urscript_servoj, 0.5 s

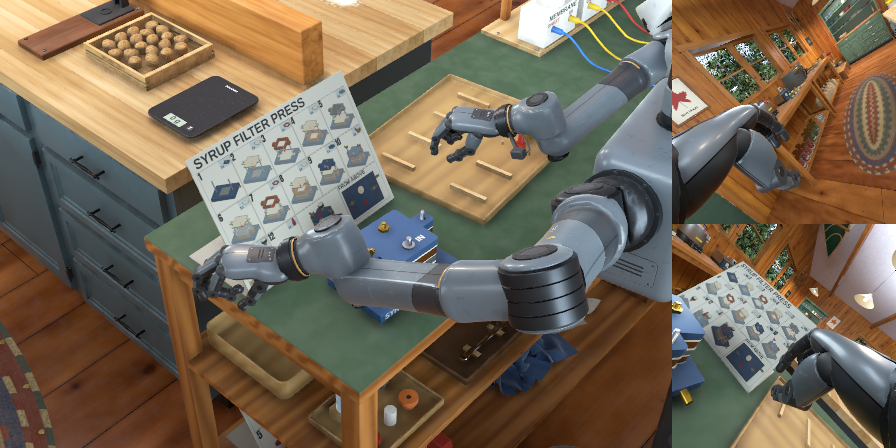R joints 37 76 -69 138 -12 -56 90, 526 -132 161, 46 9 -88, 85 24 47, 8, tips 17 29 123, 25 64 125, 6 44 75, -13 40 66. L joints 65 123 -93 125 14 -38 106, 546 508 268, 37 24 -90, -77 -45 -44, 46, tips 17 -15 124, 26 -78 125, 6 -78 125, -13 -40 67. Torso joints 707. Base. Camera -220 1238 1294, 46 -61 -65, -81 -58 -3
servoj([0.6423, 1.3269, -1.2092, 2.4026, -0.2132, -0.9834, 1.5630]) # right
rq_move(233) # right
set_thumb([0.017, 0.029, 0.123]) # right
set_index([0.025, 0.064, 0.125]) # right
set_middle([0.006, 0.044, 0.075]) # right
set_ring([-0.013, 0.040, 0.066]) # right
servoj([1.1422, 2.1427, -1.6156, 2.1851, 0.2367, -0.6705, 1.8553]) # left
rq_move(132) # left
set_thumb([0.017, -0.015, 0.124]) # left
set_index([0.026, -0.078, 0.125]) # left
set_middle([0.006, -0.078, 0.125]) # left
set_ring([-0.013, -0.040, 0.067]) # left
set_torso([0.707])
set_base([0.000, 0.000, 0.0000])

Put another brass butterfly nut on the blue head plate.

servoj([0.4384, 1.6750, -1.1015, 2.4472, -0.2095, -0.8941, 1.7814]) # right
rq_move(236) # right
set_thumb([0.016, 0.029, 0.124]) # right
set_index([0.025, 0.063, 0.125]) # right
set_ring([-0.013, 0.040, 0.067]) # right
servoj([1.1414, 2.1415, -1.6161, 2.1842, 0.2358, -0.6706, 1.8556]) # left
set_index([0.026, -0.078, 0.124]) # left
set_ring([-0.013, -0.040, 0.066]) # left
set_base([0.000, 0.000, -0.0004])
